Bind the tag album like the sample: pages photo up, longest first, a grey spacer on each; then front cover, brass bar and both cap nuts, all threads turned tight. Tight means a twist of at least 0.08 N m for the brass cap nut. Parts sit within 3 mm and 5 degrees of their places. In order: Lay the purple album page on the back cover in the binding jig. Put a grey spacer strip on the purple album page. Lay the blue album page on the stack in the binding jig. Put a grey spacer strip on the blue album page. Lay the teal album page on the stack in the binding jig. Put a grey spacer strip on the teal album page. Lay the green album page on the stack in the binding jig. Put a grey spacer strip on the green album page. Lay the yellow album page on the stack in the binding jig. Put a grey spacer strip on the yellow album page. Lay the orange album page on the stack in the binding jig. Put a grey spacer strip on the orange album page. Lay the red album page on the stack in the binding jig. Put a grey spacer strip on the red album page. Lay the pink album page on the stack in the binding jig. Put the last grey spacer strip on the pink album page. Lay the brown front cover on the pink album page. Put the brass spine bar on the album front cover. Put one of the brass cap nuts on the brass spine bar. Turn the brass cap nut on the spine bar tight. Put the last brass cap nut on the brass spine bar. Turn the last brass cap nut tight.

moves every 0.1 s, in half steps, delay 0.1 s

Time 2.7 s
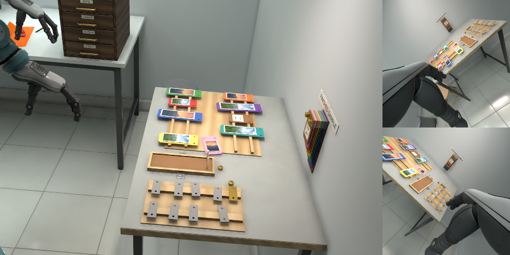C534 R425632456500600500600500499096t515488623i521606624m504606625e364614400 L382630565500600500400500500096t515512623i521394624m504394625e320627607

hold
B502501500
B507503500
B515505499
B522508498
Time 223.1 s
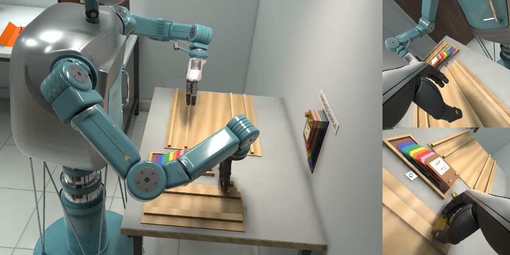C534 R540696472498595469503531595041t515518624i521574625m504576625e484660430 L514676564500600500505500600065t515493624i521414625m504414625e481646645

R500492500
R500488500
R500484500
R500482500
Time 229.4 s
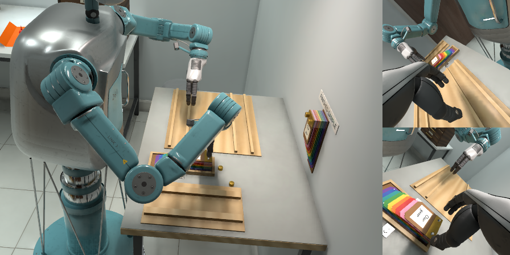C534 R527679496498600500503500600065t515507624i521586625m504587625e482665433 L514676564500600500505500600065t515493624i521414625m504414625e481646645

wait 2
Ri500502500
Rt500496501i501506501m500503501
Rt500489501i502513501m501510501
Rt500484499i502513500m502516500
Rt500486498i502512498m502516499
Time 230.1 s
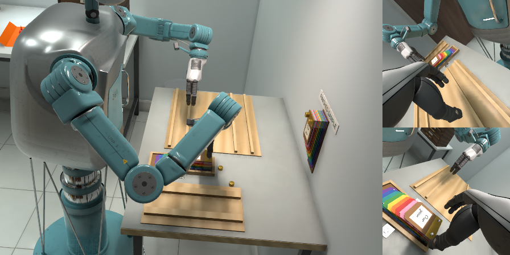C534 R527679496498600500503500600081t515499625i522597626m505593626e483665433 L514676564500600500505500600065t515493624i521414625m504414625e481646645

hold
hold
hold
hold
R505500499500502500500t500505501i500491501m500494500
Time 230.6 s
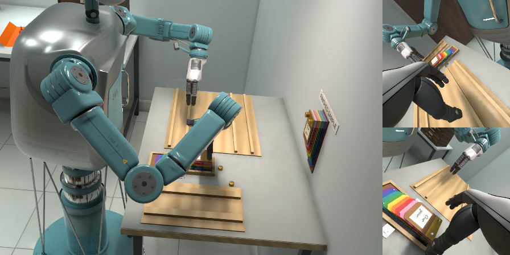C534 R527679496498600500503500600096t515488623i524605624m506606625e483665433 L514676564500600500505500600065t515493624i521414625m504414625e481646645

R511500497501504498500t500510501i500485501m500488500
R519500495501506498500t500513501i500486501m500487500
R523502493500506500500t500513500i500488500m500487500
R527500493500504500500t500512500i500488500m500488500
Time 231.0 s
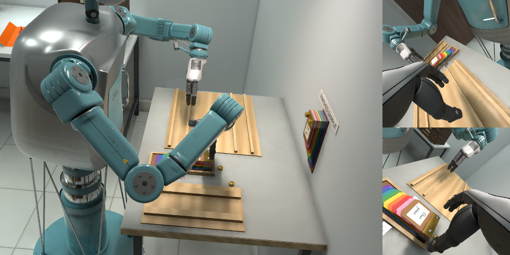C534 R530679495499600500506500600078t515500624i524591626m506594625e483664433 L514676564500600500505500600065t515493624i521414625m504414625e481646645

R529500494498504499500t500512500i500489500m500488500
R530504492498506499500t500513500i500488500m500488500
R528510491500506500500t500511500i500488500m500488500
R517518494501506498500t500510500i500495500m500489500
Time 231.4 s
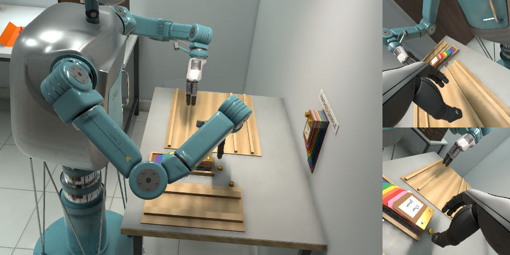C534 R536680493499600499510501600048t515514624i524576626m506579625e485663434 L514676564500600500505500600065t515493624i521414625m504414625e481646645

R508528498t500508500i500495500m500495500
R501532498500504500500t500503500m500496500
R500532500500506500500t500503500
R500532500500506500500i500498500m500498500
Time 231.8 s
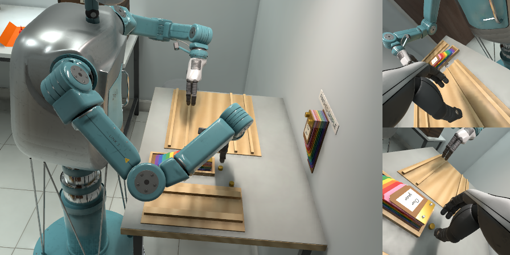C534 R538685493499600500513500599033t515522624i524570626m506571625e484664434 L514676564500600500505500600065t515493624i521414625m504414625e481646645

R500530500501504498500i500500499
R500526500498504499500i500501500
R500518500498506499500i500501500
R499512502
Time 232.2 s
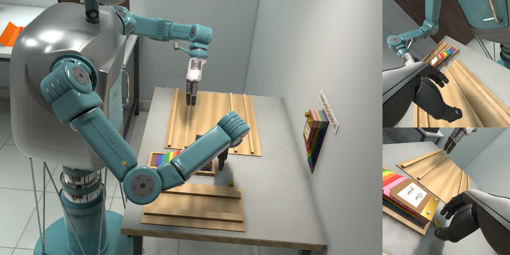C534 R538691493500600499517501599031t515524625i524569625m506569625e481667434 L514676564500600500505500600065t515493624i521414625m504414625e481646645

R500508500
R500504500501502498500
hold
hold
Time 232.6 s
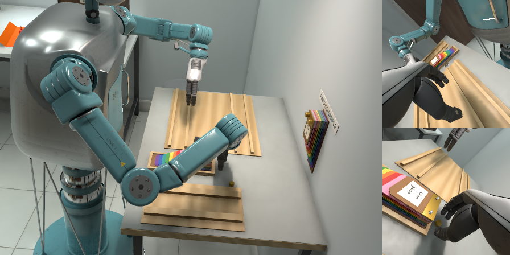C534 R538693493500600500519500598031t515524625i524570625m506569625e480668434 L514676564500600500505500600065t515493624i521414625m504414625e481646645

R501512505499500502500
R504524509
R502526508
R499518502
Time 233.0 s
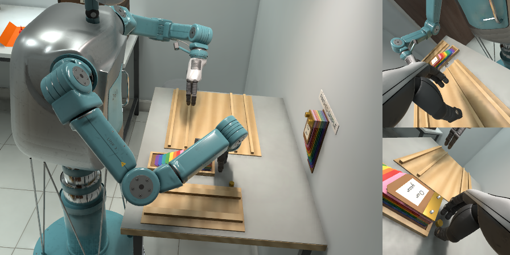C534 R539696494500600499519501598031t515524625i524570625m506569625e480669435 L514676564500600500505500600065t515493624i521414625m504414625e481646645

R500510500
hold
R500502500
R500502500502500501500t500503500i500497500m500498500
Rt500506500i500495500m500496500
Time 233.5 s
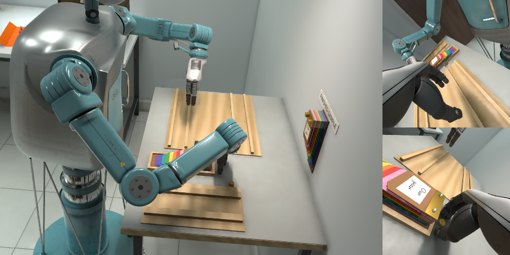C534 R539698494500600499519501598031t515524625i524569625m506569625e479669435 L514676564500600500505500600065t515493624i521414625m504414625e481646645

Ri500495500m500496500
Rt500506500i500495500m500495500
Rt500506500i500495500m500495500
Rt500506500i500495500m500495500
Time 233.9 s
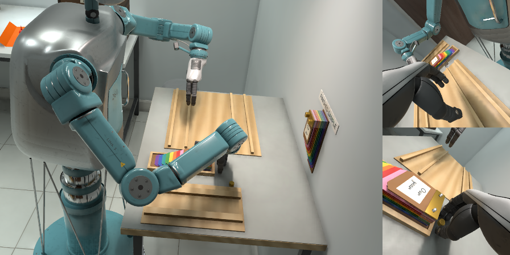C534 R539698494499600500519500598022t515528625i524564625m506565625e479669435 L514676564500600500505500600065t515493624i521414625m504414625e481646645

Rt500507499i500495500m500495500
Rt500507499i500495500m500495500
Rt500506499i500494500m500495500
Rt500501500i500499500m501500500
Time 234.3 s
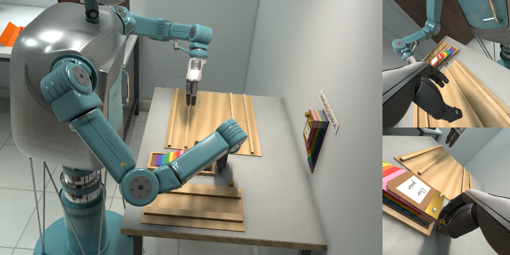C534 R539698494499600500519500598011t515533625i524559626m506559625e479669435 L514676564500600500505500600065t515493624i521414625m504414625e481646645

Rt500505498i499498499m500499499
Rt501510497i499497498m500497498
R500500500t501512496i499495498m499495498
R500490500
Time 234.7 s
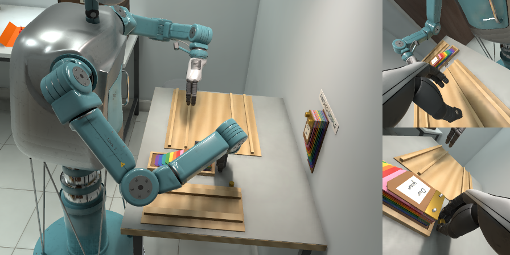C534 R539698494499600500519500598009t515534624i524558626m507558625e479669435 L514676564500600500505500600065t515493624i521414625m504414625e481646645

R500474500500498500500i499494498
R500454500500494500500m500495498
R496440502500490500500
R481434512498490499500
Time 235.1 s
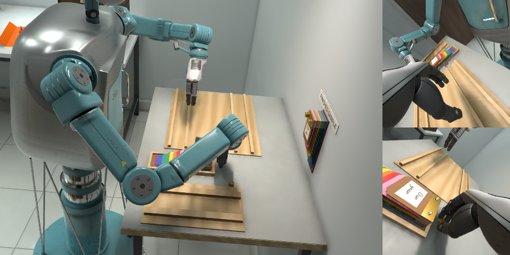C534 R539692494499600500517500599007t515535624i524557626m506558625e481667435 L514676564500600500505500600065t515493624i521414625m504414625e481646645

R465438521500490500500
R454464527500490500500
R454490527501490498500
R469510517500492500500
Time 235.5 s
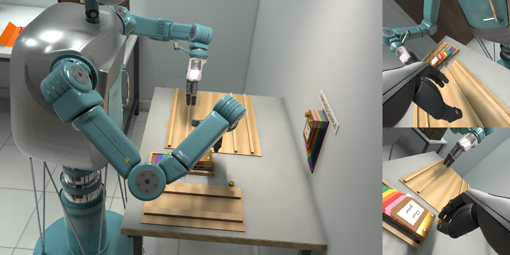C534 R532681498500600500510500600007t515535624i524557626m506558625e484665435 L514676564500600500505500600065t515493624i521414625m504414625e481646645

R487514506
R496512502502498501500
hold
hold
